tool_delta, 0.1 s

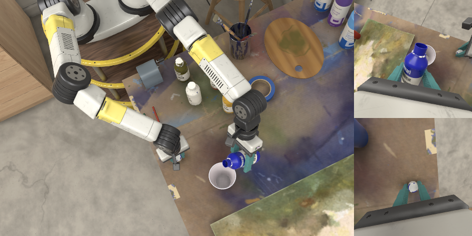R -205 1502 372, 0 100 0, -89 0 -46, 29. L 32 1312 302, -10 91 -41, -61 27 74, 53. Camera 1517, -13 93 33, 99 14 0

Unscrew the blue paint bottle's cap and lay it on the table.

R500500500500500500490 L500500500500500500496
